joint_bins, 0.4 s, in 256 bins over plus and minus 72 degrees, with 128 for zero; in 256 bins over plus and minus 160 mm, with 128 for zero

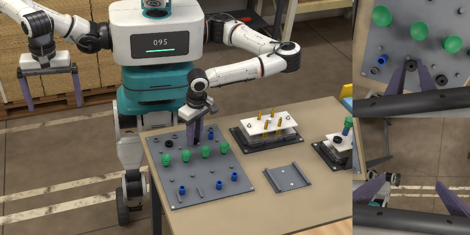R joints -11 127 29 106 -51 93 -150, 370 -348 256, 0 0 -100, 0 -100 0, 128. L joints 96 32 -101 123 -90 80 127, 338 92 15, 0 0 -100, 59 -81 0, 29. Torso joints 341. Base. Camera 1365 -159 991, -76 14 -64, 17 99 1

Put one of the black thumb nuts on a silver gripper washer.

128 128 128 128 128 128 128 255 133 132 133 130 136 133 126 2 128 128 128 128
